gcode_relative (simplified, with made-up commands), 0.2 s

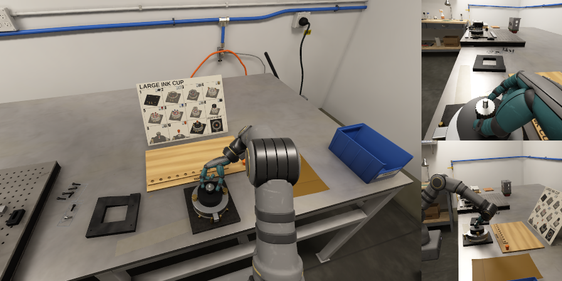R 417 26 104, -59 32 -74, 48 88 0, 24, tips 13 14 105, 13 65 105, 5 37 63. Base. Camera 22 136 661, 73 -21 -65, -27 -96 0

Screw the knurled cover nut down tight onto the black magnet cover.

G91 G1 X0.9 Y-0.3 Z0.0 A4.5 B8.9 C4.9 S20.8
M100 (thumb) -0.1 3.3 0.0
M100 (index) 0.0 -2.0 0.0
